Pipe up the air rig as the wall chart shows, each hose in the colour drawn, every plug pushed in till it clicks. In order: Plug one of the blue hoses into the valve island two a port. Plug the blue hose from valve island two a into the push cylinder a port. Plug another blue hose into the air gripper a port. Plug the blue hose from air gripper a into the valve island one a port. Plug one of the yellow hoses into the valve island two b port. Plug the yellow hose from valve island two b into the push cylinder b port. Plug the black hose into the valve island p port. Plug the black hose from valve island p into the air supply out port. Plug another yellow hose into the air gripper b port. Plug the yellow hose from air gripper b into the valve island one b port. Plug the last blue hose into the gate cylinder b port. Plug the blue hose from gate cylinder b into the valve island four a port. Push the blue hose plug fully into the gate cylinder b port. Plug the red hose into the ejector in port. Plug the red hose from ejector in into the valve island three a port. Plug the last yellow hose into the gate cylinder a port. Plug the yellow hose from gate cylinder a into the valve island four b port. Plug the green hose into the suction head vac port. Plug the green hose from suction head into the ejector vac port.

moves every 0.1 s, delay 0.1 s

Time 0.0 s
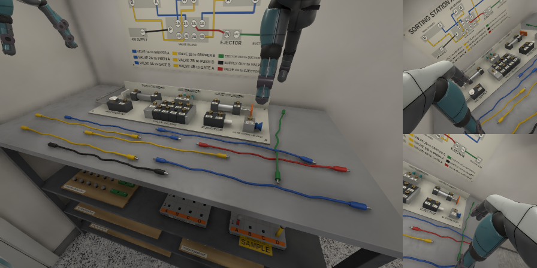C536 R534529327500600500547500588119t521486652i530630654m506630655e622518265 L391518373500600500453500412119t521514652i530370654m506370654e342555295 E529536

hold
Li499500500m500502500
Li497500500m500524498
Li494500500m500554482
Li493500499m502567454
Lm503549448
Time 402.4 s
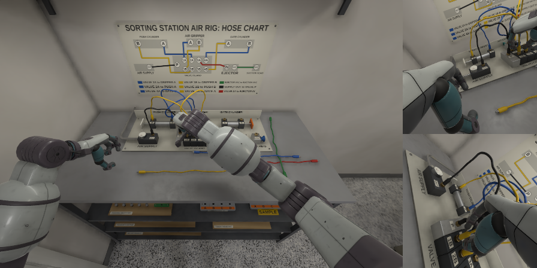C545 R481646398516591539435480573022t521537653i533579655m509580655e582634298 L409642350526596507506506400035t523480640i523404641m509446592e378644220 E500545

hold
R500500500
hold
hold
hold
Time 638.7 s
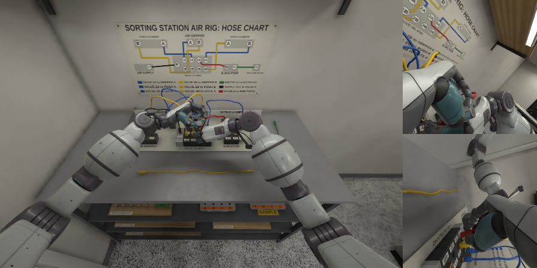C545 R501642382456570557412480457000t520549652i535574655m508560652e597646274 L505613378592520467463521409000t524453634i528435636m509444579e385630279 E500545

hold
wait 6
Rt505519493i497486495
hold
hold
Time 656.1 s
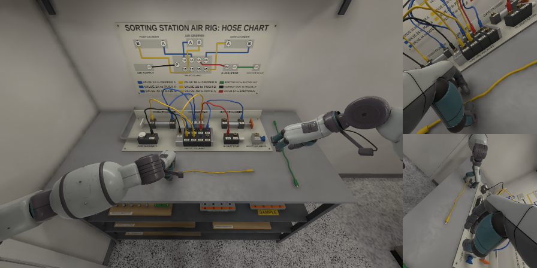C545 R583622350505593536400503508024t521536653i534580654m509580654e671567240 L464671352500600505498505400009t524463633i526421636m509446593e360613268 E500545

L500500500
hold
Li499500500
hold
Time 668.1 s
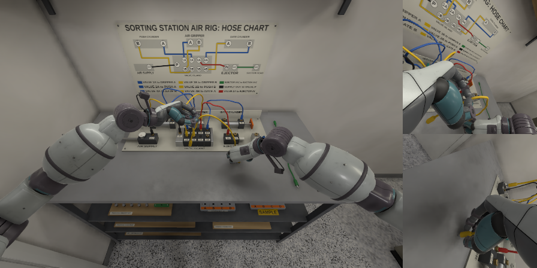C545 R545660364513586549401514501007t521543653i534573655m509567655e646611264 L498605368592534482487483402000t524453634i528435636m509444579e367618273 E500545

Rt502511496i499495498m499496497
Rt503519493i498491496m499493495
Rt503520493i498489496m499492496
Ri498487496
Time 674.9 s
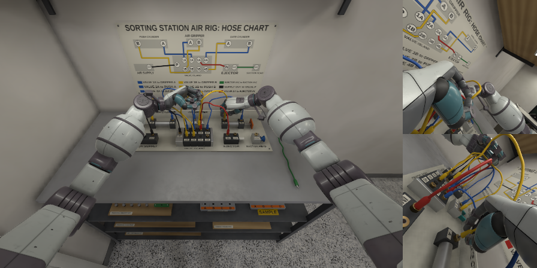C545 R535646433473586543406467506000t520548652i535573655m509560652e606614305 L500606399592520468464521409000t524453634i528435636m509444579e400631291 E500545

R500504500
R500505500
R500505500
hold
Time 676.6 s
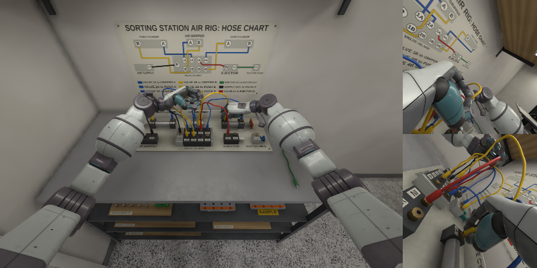C545 R536651433467582547409460505000t519551651i533574656m508560652e605620301 L500606399592520468464520409000t524453634i528435636m509444579e400631291 E500545

hold
hold
hold
R500503501
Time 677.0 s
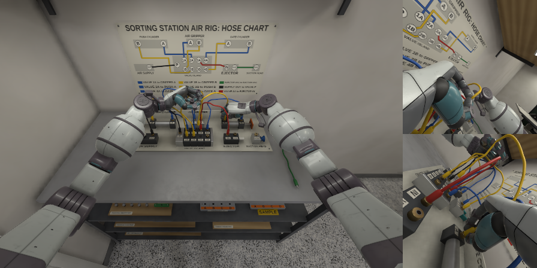C545 R536651433467582547409460505000t519551651i533574656m508560652e605620302 L500606399592520468464521409000t524453634i528435636m509444579e400631291 E500545

R500501501t505525489i497481493m499492495
R499500501t503506497i499494496m500506499
Rt502487501i500507499m501518502
Rt502483502i500509499m501517502
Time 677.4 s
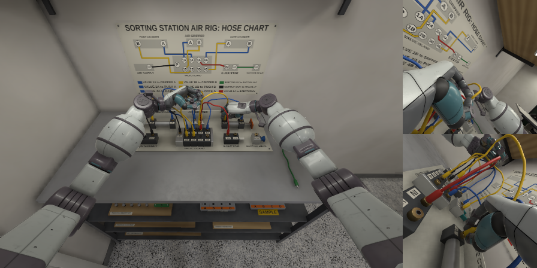C545 R536651433467582547408460505000t519550651i534574655m508561652e605620301 L500606399592520468464521409000t524453634i528435636m509444579e400631291 E500545

R500500500t503481503i500509500m501521503
Rt501490501i500505500m501515501
Rt500498500i500501500m501512501
Ri500499500
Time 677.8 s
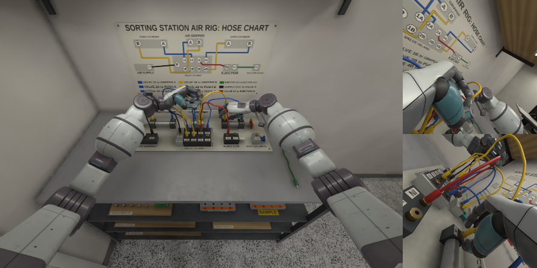C545 R536651433467582547408460505031t522532653i534583654m509584654e605620302 L500606399592520468464521409000t524453634i528435636m509444579e400631291 E500545

R500500498m500502500
R496493488m500499500
R492485476500499500500m500497500
R493478465500497500500m499495500
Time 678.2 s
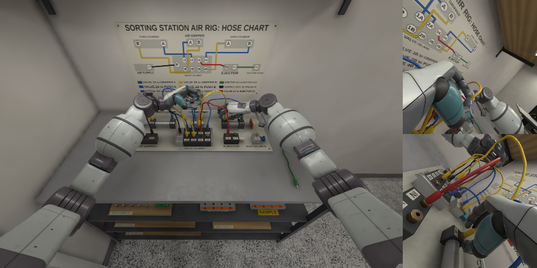C545 R536650431467582547408460505033t521533653i534583654m510590655e606620300 L500606399592520468464521409000t524453634i528435636m509444579e400631291 E500545

R498476460500496500500m499494500e529499478
R515481463
R533487469499498501500
R546494474499498501500 L501503496
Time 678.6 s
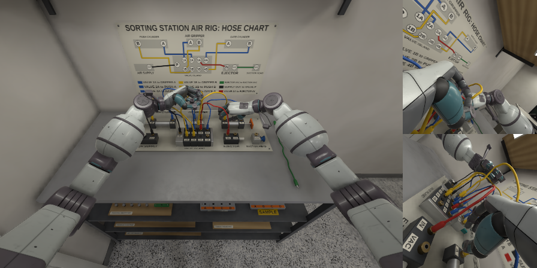C545 R536641417466582546408461502029t521533653i534583654m509584655e618620291 L500606399592520468464521409000t524453634i528435636m509444579e400631291 E500545

R547495476500498500500 L501503492
R537495473502495497500 L500503489
R524492469505491494500 L499503488
R511491465507488492500e524488481 L499504487
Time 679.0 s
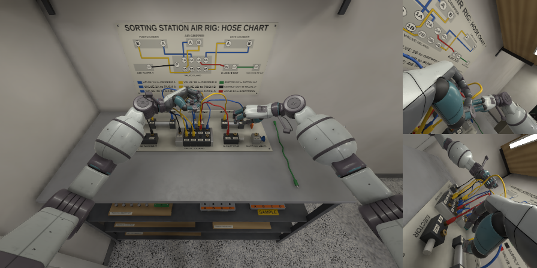C545 R553638405466582546407462499029t521533653i534582654m509583655e630618279 L500607397592521468464521409000t524453634i528435636m509444579e398632289 E500545

R504490464507487490500 L499505486
R500489462508486490500 L500505485
R499489462508486490500 L500505485
R496490463508486489500 L500504486
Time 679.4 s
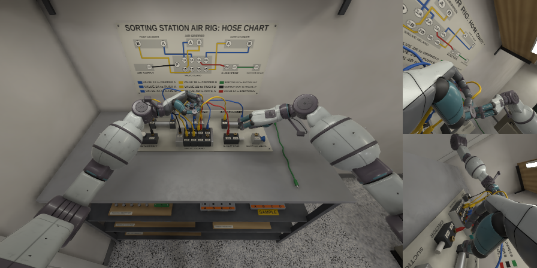C545 R556634391468581550405476479029t521533653i534582654m509583655e640614272 L500608391592521468464520409000t524453634i528435636m509444579e396634284 E500545

R491490467508487490500 L500504486
R477491473505490493500 L500504487
R464493479502494496500 L499505488
R452494487501497498500 L499504489
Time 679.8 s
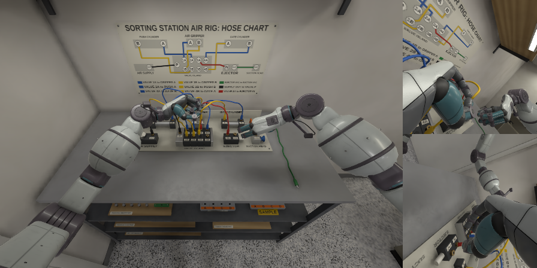C545 R552629377470579554408492462029t521533653i534582654m509583655e645610268 L500610385592521468464521409000t524453634i528435636m509444579e394636280 E500545

R449495493 L499503490
R450497496 L500502491
R456497497 L500503492
R465498497e484506516 L500503493
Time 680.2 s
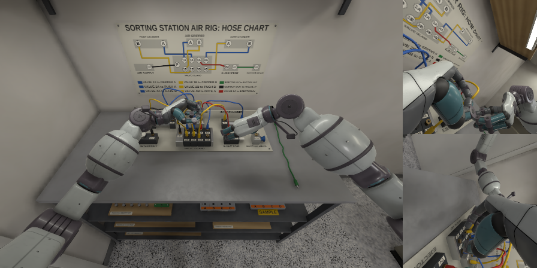C545 R532627373471579554409494459029t521533653i534582654m509583655e638614274 L500611381592520468464521409000t524453634i528435636m509444579e392637276 E500545

R473498498 L500502493
R485499499
hold
hold
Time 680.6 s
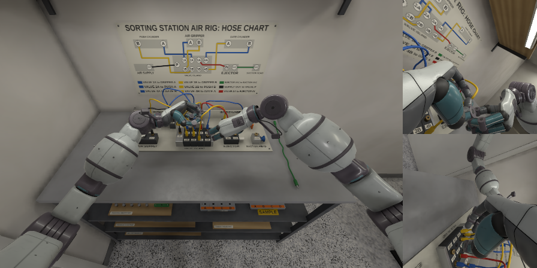C545 R520627372471579554409494459029t521533653i534582654m509583655e632616280 L500612378592520468464521409000t524453634i528435636m509444579e391638274 E500545

hold
R500500500
hold
hold
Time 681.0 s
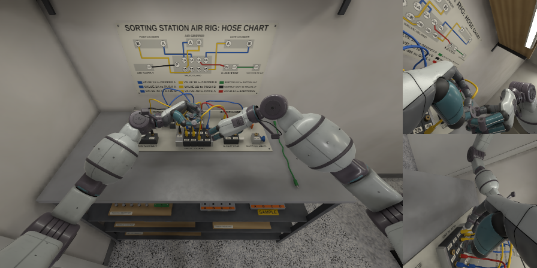C545 R520627372470579554409494459029t521533653i534582654m509583655e632616280 L500612378592521468464520409000t524453634i528435636m509444579e391638274 E500545

hold
hold
hold
hold
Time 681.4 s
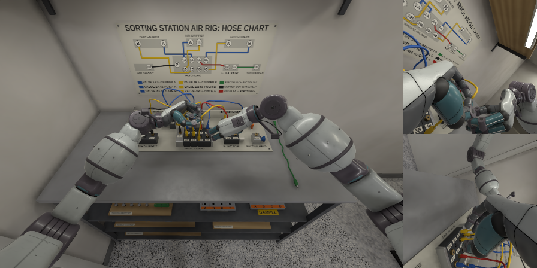C545 R520627372470579554409494459029t521533653i534582654m509583655e632616280 L500612378592520468464520409000t524453634i528435636m509444579e391638274 E500545

hold
hold
hold
hold
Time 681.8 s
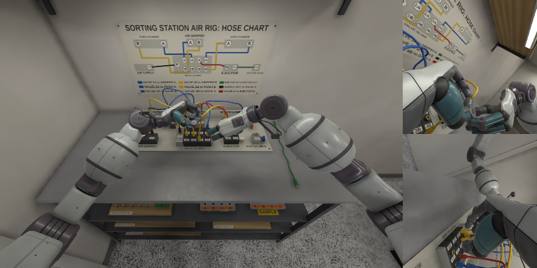C545 R520627372470579554409494459029t521533653i534582654m509583655e632616280 L500612378592520468464520409000t524453634i528435636m509444579e391638274 E500545

R489504498501500501500t500497500i500503500m500503500
R477509497503500501500
R467514496505500501500
R465515498505500501500
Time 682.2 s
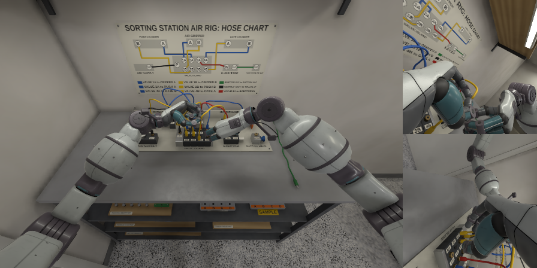C545 R516628372470578555409493459033t521531653i534585654m509585655e630618280 L500612378592521468464520409000t524453634i528435636m509444579e391638274 E500545

R467518506504500501500
R472519515503501501500
R480518521
R487516523501500500500 L500500500
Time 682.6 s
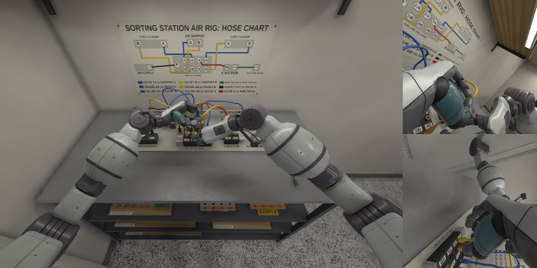C545 R503635375469574560409495459035t521530653i534585654m509586655e621624283 L500612378592520468464521409000t524453634i528435636m509444579e391638274 E500545

R492512520
R495508515
R497504508
hold
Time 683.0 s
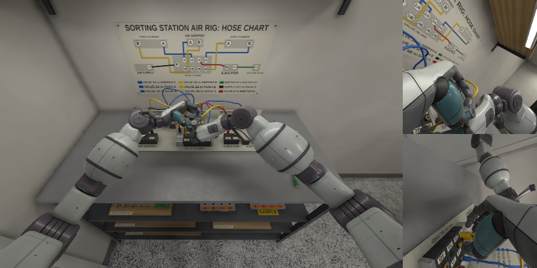C545 R498641382469574560409495459035t521530653i534585654m509586655e615626287 L500612378592520468464520409000t524453634i528435636m509444579e391638274 E500545

hold
hold
hold
hold
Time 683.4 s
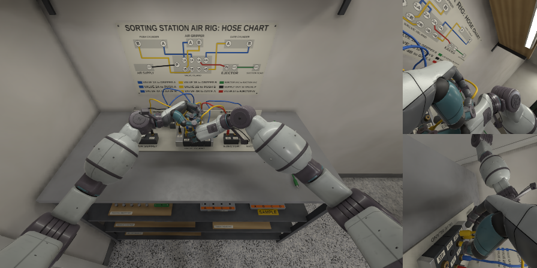C545 R498641383469574560409495459035t521530653i534585654m509586655e614626288 L500612378592520468464520409000t524453634i528435636m509444579e391638274 E500545

R501500500
hold
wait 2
R500501500500500503500t500503500i500497500m500496500
R501501501500500505500t500505500i500496500m500495500
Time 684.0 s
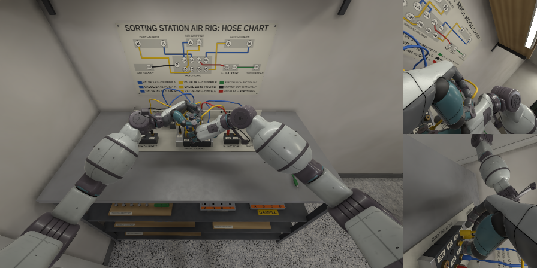C545 R498641383469573560409495459035t521530653i534585654m509586655e614626288 L500612378592520468464520409000t524453634i528435636m509444579e391638274 E500545

Ri500496500m500495500
Rt500504500i500496500m500494500
Rt500503500i500496500m500495500
Rt500503500i500496500m500495500
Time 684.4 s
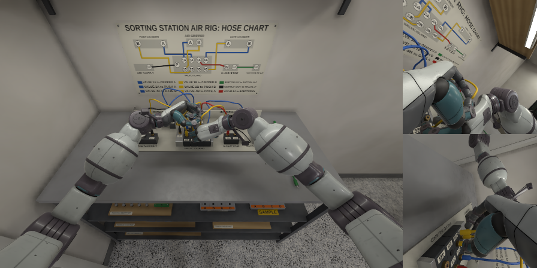C545 R498641384466572560409491459023t522536653i534580654m509579655e615627286 L500612378592521468464521409000t524453634i528435636m509444579e391638274 E500545

Rt500503500i500495500m500494500
Rt500503500i500495500m500495500
Rt500504500i500495500m500494499
Rt500504500i500495500m500494499
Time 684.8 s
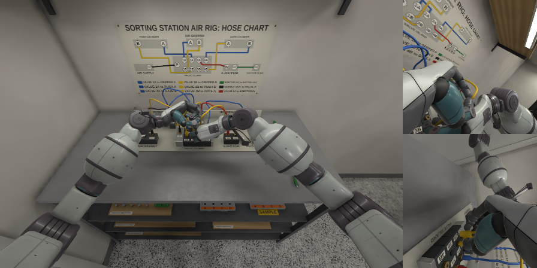C545 R498641383466572560409491459014t522539653i534575655m509572655e615627286 L500612378592520468464520409000t524453634i528435636m509444579e391638274 E500545

Rt500504500i500495500m500495500
Rt500504500i500495500m500496500
Rt500503499i500498499m500500499
Rt501512496i499495497m500497497
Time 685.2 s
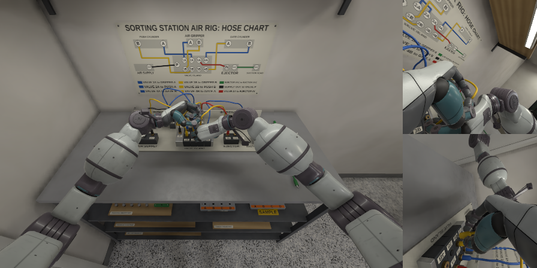C545 R498641383466572560409491459006t521542653i534571655m509566654e615627286 L500612378592520468464520409000t524453634i528435636m509444579e391638274 E500545

Rt503520493i498491496m499493496
Rt503521492i497489495m499492496
Rt504518494i497487496
Ri497485495
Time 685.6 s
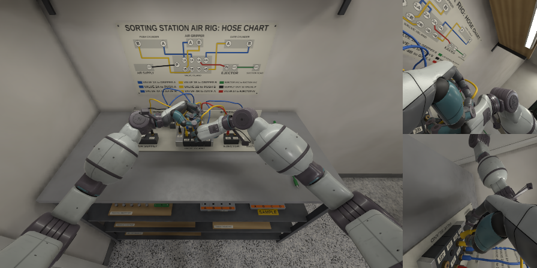C545 R498641383466572560409491459000t520548651i534572655m508561651e615627286 L500612378592520468464520409000t524453634i528435636m509444579e391638274 E500545

Rm500497499
Ri497484494m500496498
Rt506517494
hold
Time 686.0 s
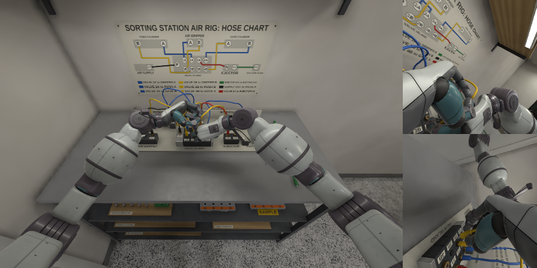C545 R498641383466572560409491459000t519547652i535571655m508560651e615627286 L500612378592520468464520409000t524453634i528435636m509444579e391638274 E500545

hold
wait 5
Rt507518494i496484494m500496499
hold
hold
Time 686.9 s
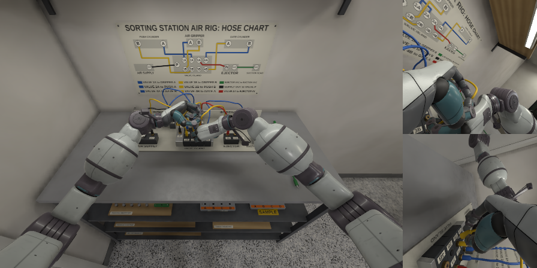C545 R498641383466572560409491459000t520547652i534571655m508560651e615627286 L500612378592520468464520409000t524453634i528435636m509444579e391638274 E500545

hold
hold
hold
Rt508519494i496483494m499496498
hold
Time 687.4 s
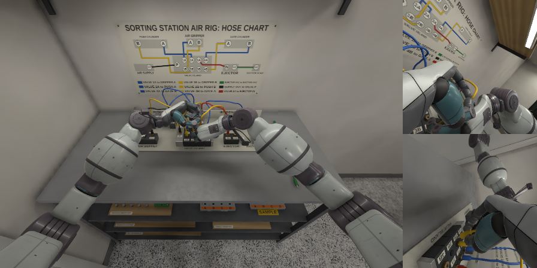C545 R498641383466572560409491459000t520547652i534571655m509560651e615627286 L500612378592520468464520409000t524453634i528435636m509444579e391638274 E500545

hold
hold
hold
hold
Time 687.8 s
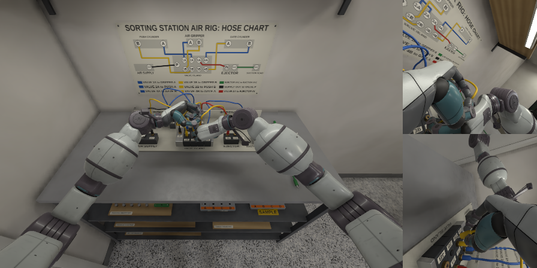C545 R498641383466572560409491459000t520547653i533571655m508559651e615627286 L500612378592520468464520409000t524453634i528435636m509444579e391638274 E500545

hold
hold
hold
hold
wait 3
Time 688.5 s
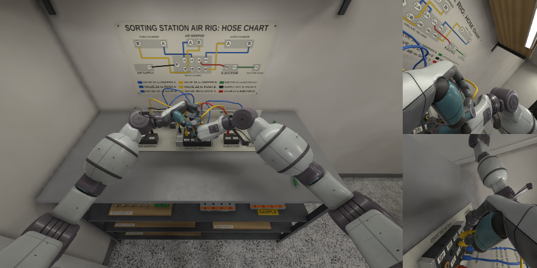C545 R498641383466572560409491459000t520547653i533571656m508559651e615627286 L500612378592520468464520409000t524453634i528435636m509444579e391638274 E500545

hold
Rt508520493i497482493
hold
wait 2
Lt503480489i504518488m500500501
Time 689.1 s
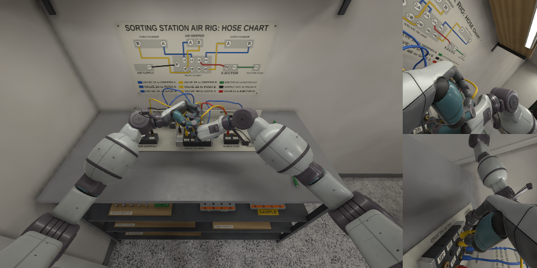C545 R498641383466572560409491459000t521547653i534571655m508559651e615627286 L500612378592520468464520409000t524453634i528435636m509444579e391638274 E500545

L499500500t501497499i500500498m500501506
Lt498519505i496477505m500499509
L498499501t497526506i496473505m500501511
Lt497527505i496471505m500501508
Rt508519493i496481492 L497500500t499514502i498486501m500501505
